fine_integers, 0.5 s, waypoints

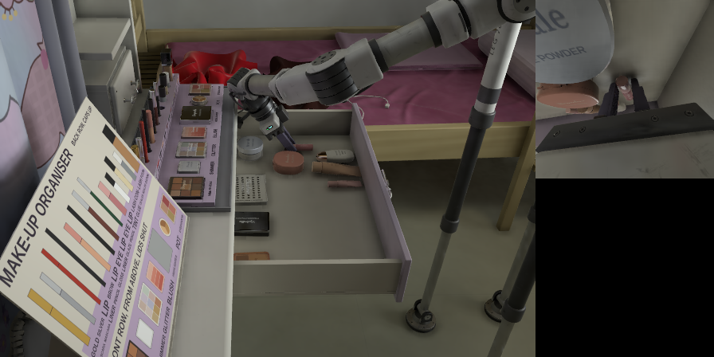R 559 -323 16, -57 11 -82, -17 -99 -1, 23. Base. Camera 884 899 804, -17 -80 -58, -98 20 2
55873,-32323,1573,-29241,2410,9255,2336,0,0,0

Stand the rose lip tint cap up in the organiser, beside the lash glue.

55888,-32258,1264,-29259,2406,9172,1385,5,0,0
